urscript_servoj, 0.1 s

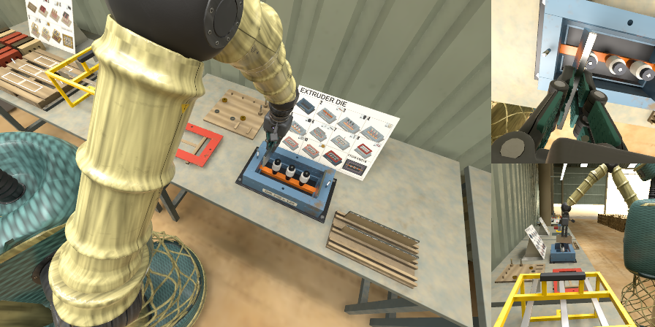R joints 151 -3 15 110 -7 -38 0, 692 -68 220, 6 2 -100, 34 -94 0, 8. Torso joints 650. Base. Camera 249 -404 863, 39 42 -82, 78 -62 5
servoj([2.6387, -0.0481, 0.2633, 1.9174, -0.1304, -0.6698, 0.0000])
rq_move(237)
set_torso([0.650])
set_base([0.000, 0.000, 0.0000])

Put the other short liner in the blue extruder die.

servoj([2.6069, -0.0663, 0.3007, 1.9161, -0.1410, -0.6348, -0.0234])
rq_move(255)
